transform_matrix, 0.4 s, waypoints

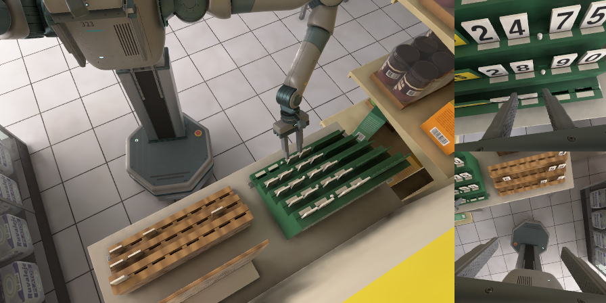R 358 53 643, 0 0 -100, 0 -100 0, 128. L 417 580 106, 41 15 -90, 35 -94 0, 51. Base. Camera 867 236 1150, -42 7 -90, 14 99 1
right matrix: 1.000 0.000 -0.003 0.358 0.000 -1.000 -0.001 0.053 -0.003 0.001 -1.000 0.643; gripper: 0.128
left matrix: 0.843 0.351 0.409 0.417 0.315 -0.937 0.153 0.580 0.437 0.000 -0.900 0.106; gripper: 0.051
base: 0.000 0.000 0.000

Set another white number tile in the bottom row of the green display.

right matrix: 1.000 0.000 -0.001 0.359 0.000 -1.000 0.000 0.053 -0.001 0.000 -1.000 0.643
left matrix: 0.843 0.350 0.408 0.479 0.316 -0.937 0.151 0.425 0.435 0.002 -0.901 0.136
